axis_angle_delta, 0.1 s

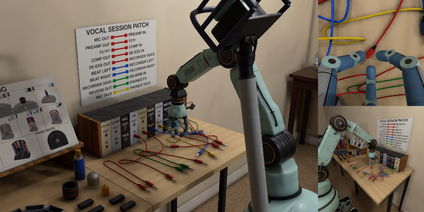R 464 -37 70, 0 0 -100, -76 65 1, 23, tips 0 -19 147, 17 10 147, -17 10 146. Base. Camera -597 1187 782, 65 -68 -33, -72 -69 0

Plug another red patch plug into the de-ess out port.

position: -0.4 -0.4 -2.7; rotation: -0.05 0.06 1.00 6.5; gripper: 2.3; thumb: 0.0 0.0 0.0; index: 0.0 0.0 0.0; middle: 0.0 0.0 0.0
base: 0.0 0.0 0.0
